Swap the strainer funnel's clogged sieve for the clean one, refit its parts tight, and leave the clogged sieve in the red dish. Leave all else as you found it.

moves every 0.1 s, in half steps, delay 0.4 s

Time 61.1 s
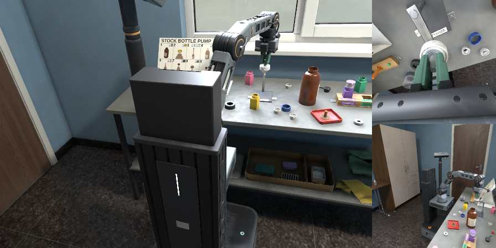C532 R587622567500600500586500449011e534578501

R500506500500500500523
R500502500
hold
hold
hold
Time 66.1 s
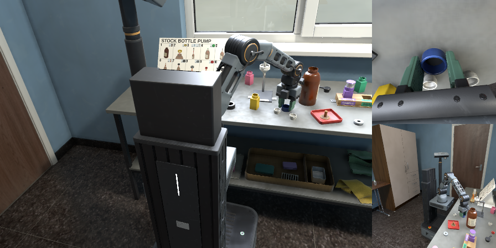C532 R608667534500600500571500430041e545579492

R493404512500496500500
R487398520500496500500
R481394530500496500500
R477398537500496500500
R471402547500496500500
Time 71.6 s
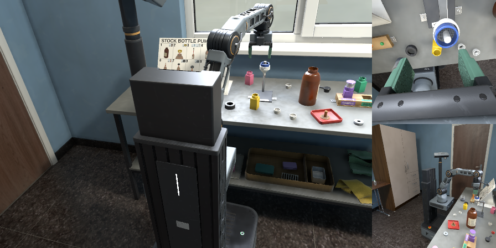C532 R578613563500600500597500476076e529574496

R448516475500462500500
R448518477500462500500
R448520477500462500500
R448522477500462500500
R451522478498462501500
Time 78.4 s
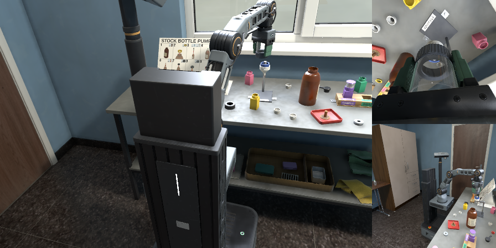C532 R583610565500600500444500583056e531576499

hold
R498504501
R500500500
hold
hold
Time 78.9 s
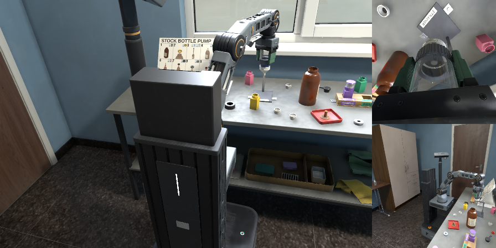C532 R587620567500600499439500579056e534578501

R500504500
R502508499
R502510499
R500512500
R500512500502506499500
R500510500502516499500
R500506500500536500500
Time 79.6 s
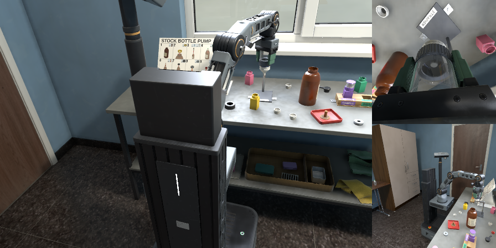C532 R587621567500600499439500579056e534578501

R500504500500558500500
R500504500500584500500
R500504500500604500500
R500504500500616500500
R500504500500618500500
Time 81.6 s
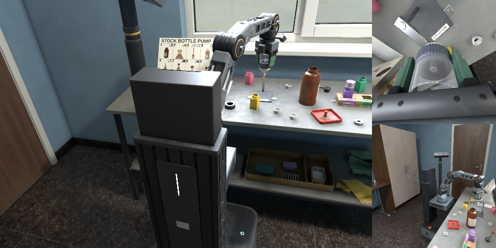C532 R587623567500600500555500417056e534578501

R500504500500614500500
R500504500500598500500
R500504500500576500500
R500504500500544500500
hold
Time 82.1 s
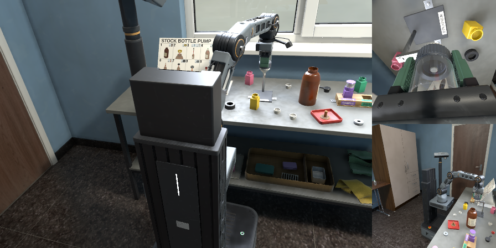C532 R587623567500600500456500410056e534578501

hold
hold
R500504500500502500514
hold
hold
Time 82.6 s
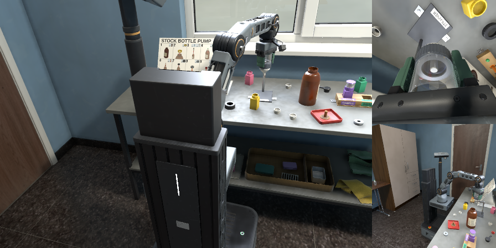C532 R587623567500600500421500439056e534578501

hold
hold
hold
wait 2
R500498500500484500500
R500498500500458500500
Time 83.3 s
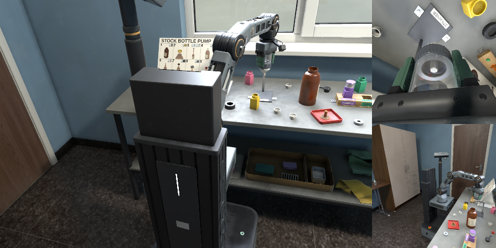C532 R587624567500600500420500440062e534578501

R500500500500428500500
R500500500500402500500
R500500500500390500500
R500498500500384500500
R500500500500386500500
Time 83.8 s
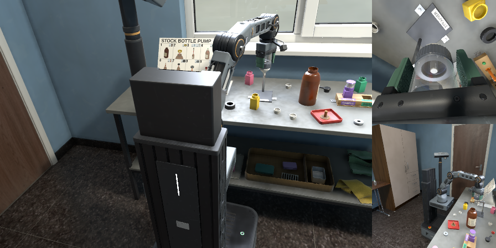C532 R587624567500600500429500430070e534578501

R500500500500384500500
R500500500500386500500
R500498500500384500500
R500500500499384498500
R500500500499384498500
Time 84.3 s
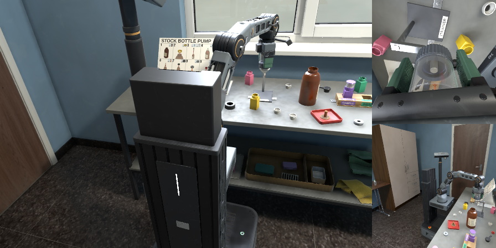C532 R587624567500600500517500402070e534578501

R500500500498384501500
R500498500498384501500
R500500500500384500500
R500500500500384500500
R500500500500382500500
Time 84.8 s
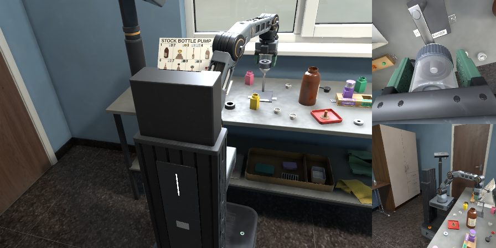C532 R587624567500600500594500465070e534578501

R500500500500386500500
R500498500500386500500
R500498500499384498500
R500500500499394498500
R500500500500410500500
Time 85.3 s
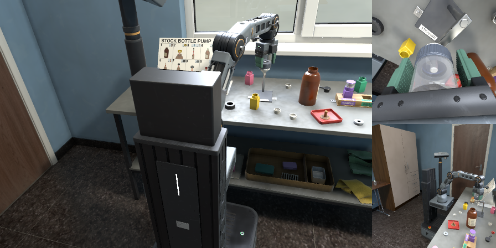C532 R587624567500600500577500564070e534578501

R500500500498440501500
R500500500500472500500
R500500500
R502500499500500500500
R500500500500500500460
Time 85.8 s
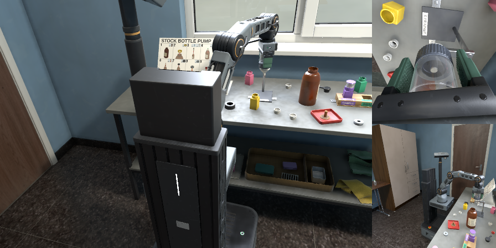C532 R587623567500600500492500600070e534578501

R500500500500500500460
R500500500500500500460
hold
R500500500
R500498500500500500460
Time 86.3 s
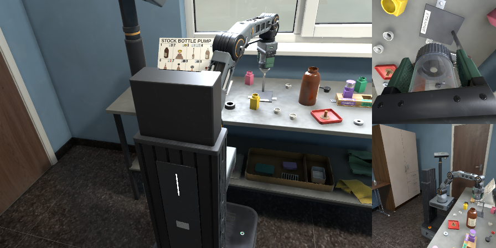C532 R587623567500600500480500598070e534578501

R500498500500500500490
R500498500500500500490
R500500500500516500490
R500500500500542500500
R500500500500572500500
R500500500500596500500
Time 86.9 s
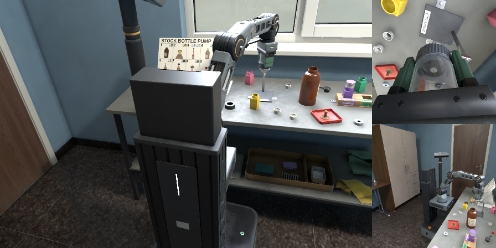C532 R587624567500600500480500598057e534578501

R500500500500610500500
R500500500500616500500
R500500500500616500500
R500500500502616499500
R500500500502614499500
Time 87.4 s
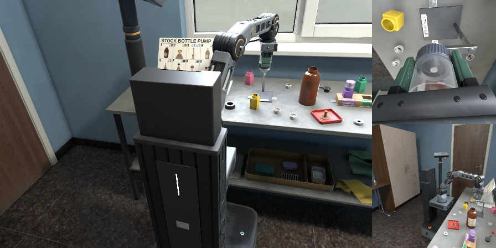C532 R587624567500600500526500597057e534578501

R500500500502614499500
R500500500502616499500
R501500502502618499500
R501500502500614500500
R501500502500614500500
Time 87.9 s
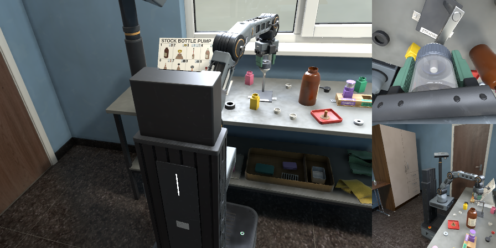C532 R587624567500600500597500526057e534578501

R500500500501616498500
R500500500501616498500
R500500500500614500500
R500500500500616500500
R500500500500616500500
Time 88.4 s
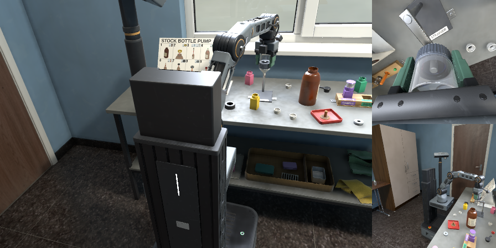C532 R587624567499600500571500430057e534578501

R500500500500614500500
R500500500502604499500
R500500500502590499500
R500500500500560500500
R500500500502528499500
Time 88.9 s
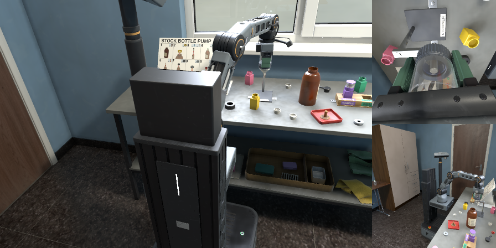C532 R587624567500600500474500403057e534578501

hold
hold
R500500500500500500514
hold
hold
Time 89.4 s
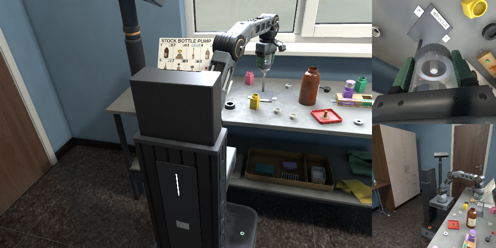C532 R587624567500600500421500439057e534578501

hold
hold
hold
R500500500500496500500
R500500500500472500500
R500500500500444500500
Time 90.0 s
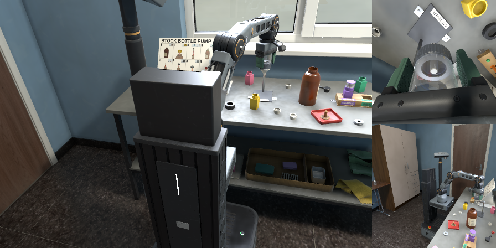C532 R587624567500600500421500439071e534578501

R500498500500416500500
R500498500500394500500
R500500500500386500500
R500500500500386500500
R500500500500386500500
R500500500500384500500
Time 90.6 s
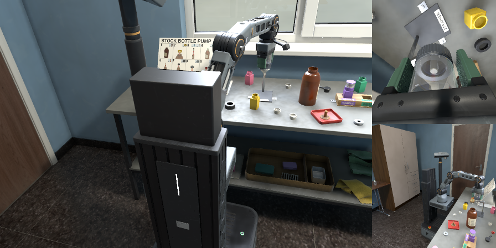C532 R587624567500600500448500415071e534578501

R500500500500384500500
R500500500500386500500
R500500500499386498500
R500500500499386498500
R500500500498384501500
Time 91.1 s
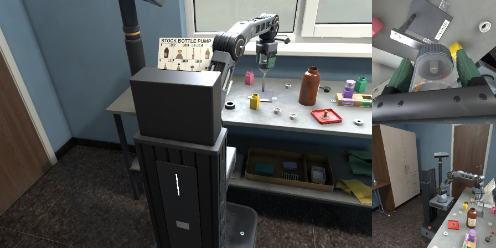C532 R587624567500600500547500412071e534578501

R500500500498384501500
R500500500500384500500
R500500500500386500500
R502500499500384500500
R500500500500382500500
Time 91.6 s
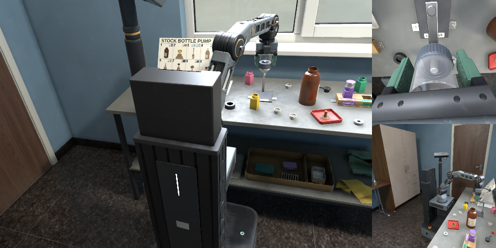C532 R587624567500600500600500495071e534578501

R500500500500386500500
R500500500499388498500
R500500500499404498500
R500498500500426500500
R500500500498458501500
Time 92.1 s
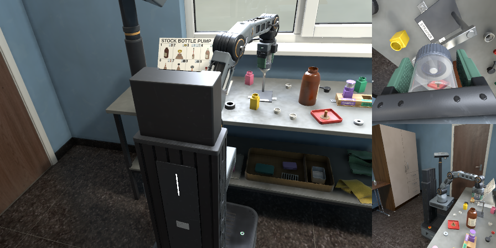C532 R587624567500600500554500584071e534578501

R500500500500484500500
R500500500
R500500500500500500460
R500500500500500500460
R500500500500500500460
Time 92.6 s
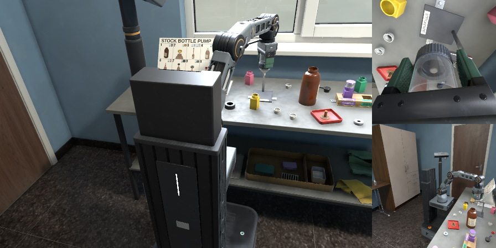C532 R587624567500600500482500598071e534578501

hold
hold
R500500500500500500460
R500500500500500500490
R500500500500500500490
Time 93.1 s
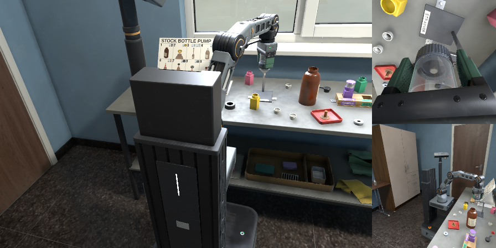C532 R587624567500600500480500598071e534578501

R500500500500506500490
R500500500500528500500
R500500500500556500500
R500500500500586500500
R500500500500604500500
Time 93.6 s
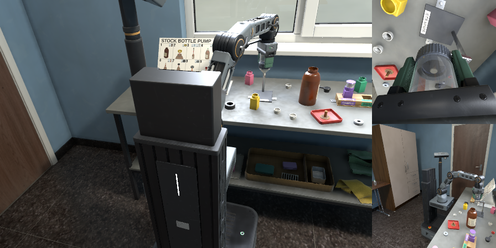C532 R587624567500600500480500598057e534578501

R500500500500614500500
R500500500500614500500
R500500500502616499500
R500500500502616499500
R500500500502614499500
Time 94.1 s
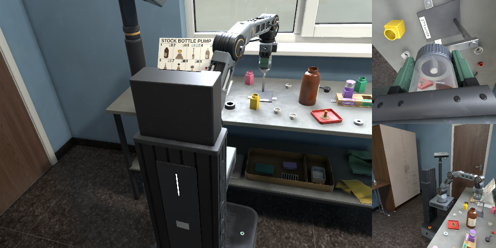C532 R587624567500600500546500589057e534578501

R500500500502614499500
R500500500500616500500
R500500500500616500500
R500500500500616500500
R500500500500614500500
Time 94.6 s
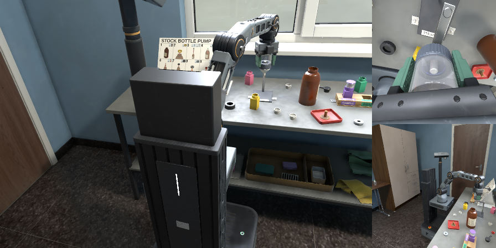C532 R587624567500600500600500506057e534578501

R500500500500618500500
R500500500500618500500
R500500500500616500500
R500500500500614500500
R500500500499616498500
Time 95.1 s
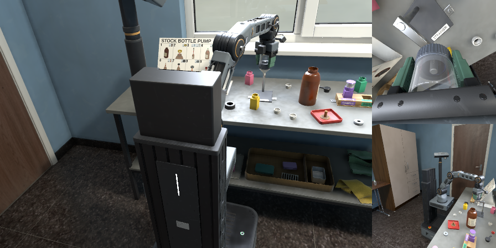C532 R587624567499600500555500417057e534578501

R500500500499612498500
R500500500500600500500
R502500499502580499500
R502500499502550499500
hold
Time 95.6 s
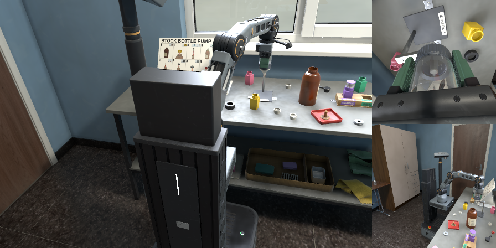C532 R587624567500600500457500410058e534578501

hold
hold
R500500500500504500515
hold
hold
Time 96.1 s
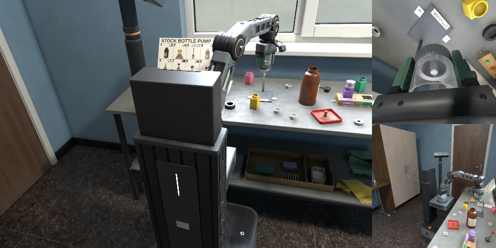C532 R587624567500600500421500438057e534578501

hold
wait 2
R500496500500500500522
R500486500
R500468500
R501450502
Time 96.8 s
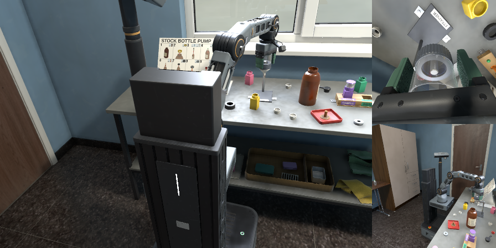C532 R587624567500600500420500439072e534578501

R500432500
R500420500
R494418493
R488428487
R485446481
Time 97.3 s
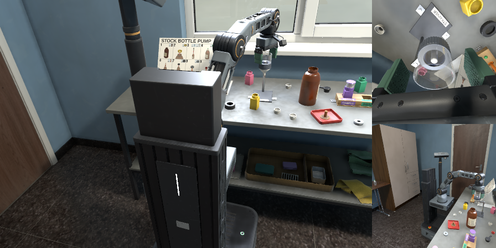C532 R587617567500600500421500439094e534578501

R487466483
R493484489
hold
R500500500
hold
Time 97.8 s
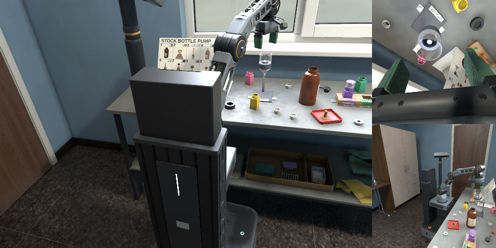C532 R585599564500600500421500439094e535580503

hold
hold
hold
hold
hold
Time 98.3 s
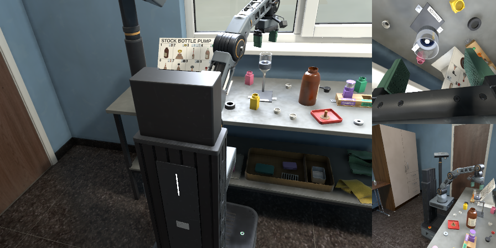C532 R584597563500600500421500439094e535579502

hold
hold
hold
hold
hold
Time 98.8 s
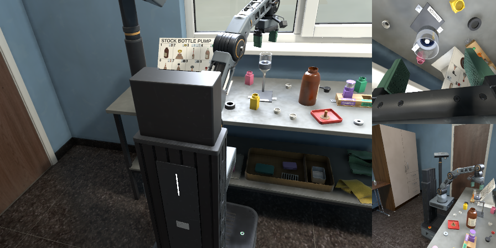C532 R584597563500600500421500439094e535579502

done
